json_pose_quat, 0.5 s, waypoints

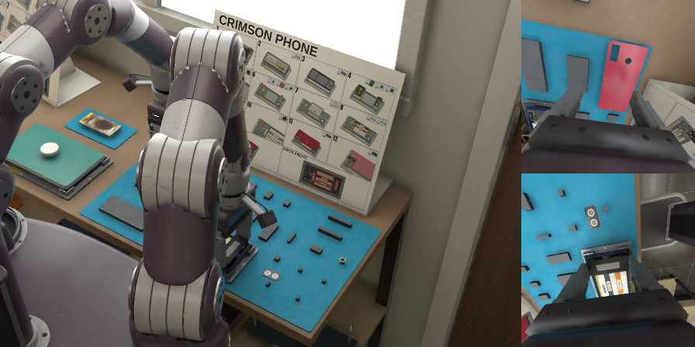R 370 -63 44, 0 0 -100, -100 1 0, 71. L 524 175 68, 0 -1 -100, 100 -2 0, 84. Base. Camera -397 -586 1066, 63 38 -67, 52 -85 1
{"right": {"position": [0.370, -0.063, 0.044], "rotation": [0.002, -0.702, 0.712, -0.001], "gripper": 0.071}, "left": {"position": [0.524, 0.175, 0.068], "rotation": [0.003, 0.715, 0.699, -0.002], "gripper": 0.084}, "base": [0.000, 0.000, 0.000]}

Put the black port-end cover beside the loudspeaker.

{"right": {"position": [0.370, -0.062, 0.039], "rotation": [0.002, -0.702, 0.712, 0.000], "gripper": 0.066}}
